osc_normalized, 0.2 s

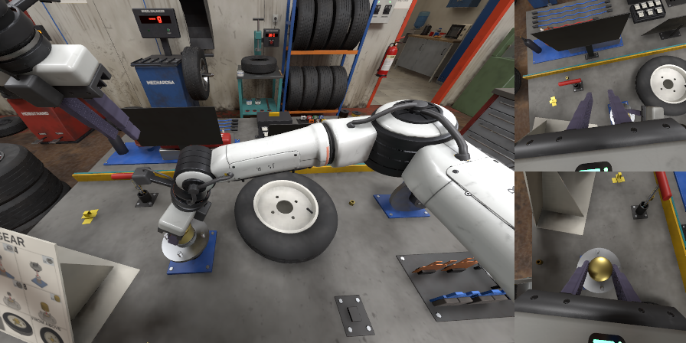R 382 203 948, 9 41 -91, 98 -21 0, 54. L 480 290 1179, 42 0 -91, 0 -100 0, 38. Base. Head 0 43. Camera 153 0 1368, 73 0 -68, 0 -100 0

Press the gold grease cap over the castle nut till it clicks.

[0.003, -0.003, -0.066, 0.000, 0.000, 0.000, 0.32, 0.000, 0.000, 0.000, 0.000, 0.000, 0.000, 0.41, 0.000, 0.000, 0.000, 0.000, 0.000]
